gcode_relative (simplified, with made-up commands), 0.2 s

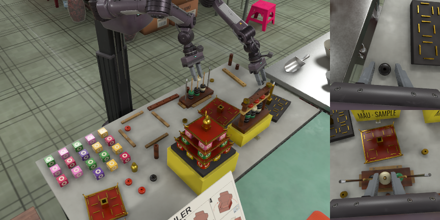R 482 -48 956, 47 -18 -87, -35 -94 1, 27. L 747 249 841, 49 -9 -86, -18 -98 0, 46. Base. Camera 933 -1152 1812, -37 64 -67, 86 50 0

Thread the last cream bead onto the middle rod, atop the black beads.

T1 G91 G1 X0.3 Y0.2 Z-28.0 A0.0 B0.0 C0.0 S0.8
T2 G91 G1 X-0.4 Y-0.3 Z-3.1
